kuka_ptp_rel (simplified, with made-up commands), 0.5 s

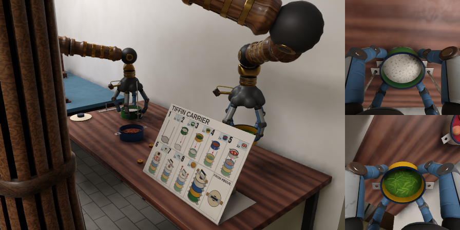R joints 79 71 -114 110 63 -75 63, 535 -424 124, 0 0 -100, 91 -41 0, 102, tips 0 -60 178, 61 1 179, 0 62 179, -60 1 178. L joints 51 55 -100 86 54 -79 -20, 665 252 42, 1 1 -100, -46 89 1, 109, tips 0 63 179, 63 -1 179, 0 -65 179, -65 0 179. Torso joints 403. Base. Camera -525 -820 581, 78 53 -34, 56 -83 0

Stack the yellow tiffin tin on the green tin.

R: PTP_REL {A1 -11.08, A2 -0.76, A3 3.23, A4 3.59, A5 0.09, A6 -4.70, A7 5.03}
R: GRIP(87.0)
L: PTP_REL {A1 0.52, A2 1.14, A3 0.57, A4 2.31, A5 0.94, A6 -1.74, A7 0.34}
L: GRIP(134.2)
L: SET_thumb({thumb_x 0.0, thumb_y 11.3, thumb_z 0.0})
L: SET_index({index_x 10.3, index_y 0.0, index_z 0.0})
L: SET_middle({middle_x 0.0, middle_y -8.7, middle_z 0.0})
L: SET_ring({ring_x -10.4, ring_y 0.0, ring_z 0.0})
